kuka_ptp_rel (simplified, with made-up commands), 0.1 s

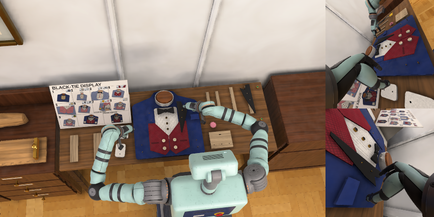R joints 67 38 -65 92 68 -59 16, 557 -28 927, 30 -12 -95, 43 90 2, 42, tips 13 1 104, 13 76 105, 6 36 62. L joints 10 63 10 117 117 -97 4, 398 341 1001, 0 0 -100, -61 79 0, 21, tips 13 -16 105, 13 -62 106, 6 -36 62. Torso joints 281. Base. Camera -231 279 2761, 40 -7 -91, -11 -99 3

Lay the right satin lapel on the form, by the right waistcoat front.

R: PTP_REL {A1 -0.70, A2 0.98, A3 0.73, A4 0.84, A5 -1.10, A6 -1.61, A7 4.91}
R: GRIP(42.0)
L: GRIP(21.1)
